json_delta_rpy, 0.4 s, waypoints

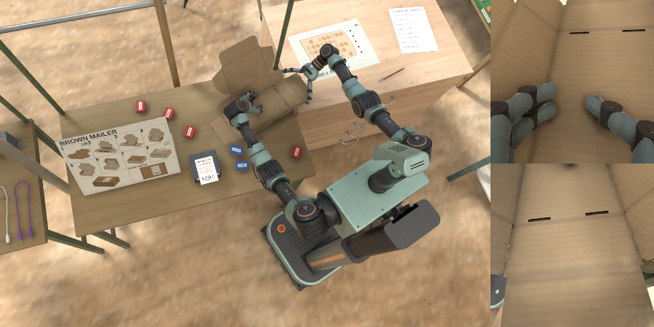R 647 -184 14, -2 72 -69, 100 -2 -4, 126, tips 0 -102 125, 12 102 129, -12 102 129. L 675 12 22, 21 -70 -68, -98 -10 -19, 30, tips 0 23 144, 12 -24 146, -12 -24 146. Base. Camera 40 595 1601, 24 -22 -95, -54 -84 6

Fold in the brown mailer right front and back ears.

{"right": {"position": {"x": 2.4, "y": 2.3, "z": 1.3}, "rotation": {"roll": -0.1, "pitch": 0.2, "yaw": 0.0}, "thumb": {"thumb_x": 0.0, "thumb_y": 9.0, "thumb_z": 8.0}, "index": {"index_x": 0.0, "index_y": -11.0, "index_z": 6.0}, "middle": {"middle_x": 0.0, "middle_y": -11.0, "middle_z": 6.0}}, "left": {"position": {"x": -4.6, "y": 1.6, "z": -30.7}, "rotation": {"roll": 1.8, "pitch": 0.3, "yaw": 0.1}, "grip": 0.42, "thumb": {"thumb_x": 0.0, "thumb_y": 22.5, "thumb_z": 4.3}, "index": {"index_x": 0.0, "index_y": -0.4, "index_z": 0.1}, "middle": {"middle_x": 0.0, "middle_y": 0.1, "middle_z": 0.1}}, "base": {"forward": 0.0, "left": 0.3, "turn_left": 0.0}}
